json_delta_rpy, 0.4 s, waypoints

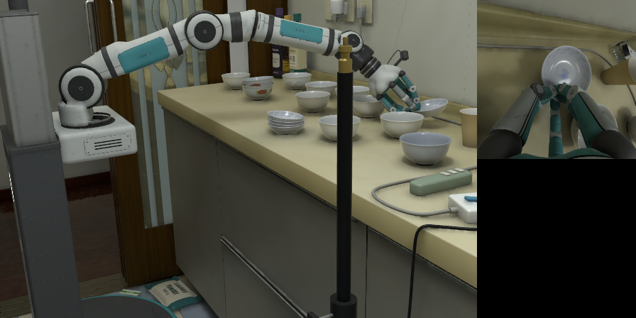R 897 -347 317, 54 -49 -68, -80 -55 -24, 4, tips 0 -6 145, 7 0 148, 3 9 147, -11 10 144, -14 -4 145. Base. Camera -219 -1626 695, 39 87 -30, 91 -42 -5

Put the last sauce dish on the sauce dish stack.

{"arm": {"position": {"x": -31.5, "y": 59.5, "z": 39.7}, "rotation": {"roll": 4.5, "pitch": -0.8, "yaw": 13.7}, "grip": 0.12, "thumb": {"thumb_x": 0.0, "thumb_y": 20.0, "thumb_z": -15.3}, "index": {"index_x": -34.1, "index_y": 8.9, "index_z": -30.2}, "middle": {"middle_x": -18.0, "middle_y": -29.2, "middle_z": -29.2}, "ring": {"ring_x": 19.1, "ring_y": -21.2, "ring_z": -20.1}, "little": {"little_x": 28.1, "little_y": 7.9, "little_z": -21.1}}}
